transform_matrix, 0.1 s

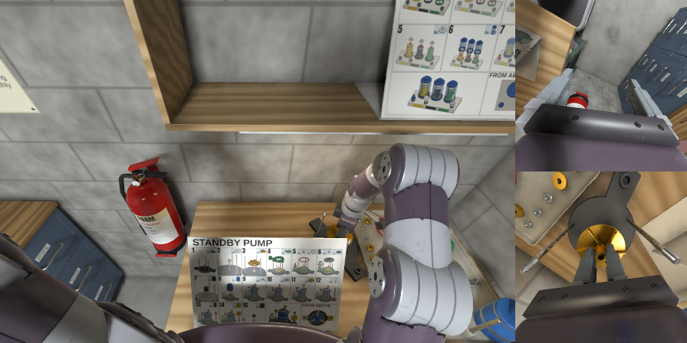R 448 -281 116, 1 0 -100, -88 48 -1, 21. L 137 387 216, 0 -1 -100, -30 95 -1, 94. Base. Camera 24 1 805, 72 1 -69, 1 -100 0
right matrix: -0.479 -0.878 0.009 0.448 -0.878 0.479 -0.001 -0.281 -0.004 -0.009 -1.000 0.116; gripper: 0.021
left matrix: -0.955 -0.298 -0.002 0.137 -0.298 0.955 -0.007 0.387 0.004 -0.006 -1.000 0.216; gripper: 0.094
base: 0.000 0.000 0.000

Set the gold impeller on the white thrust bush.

right matrix: -0.479 -0.878 0.007 0.447 -0.878 0.479 0.000 -0.281 -0.003 -0.007 -1.000 0.111; gripper: 0.000
left matrix: -0.955 -0.298 0.000 0.136 -0.298 0.955 -0.007 0.387 0.002 -0.006 -1.000 0.216
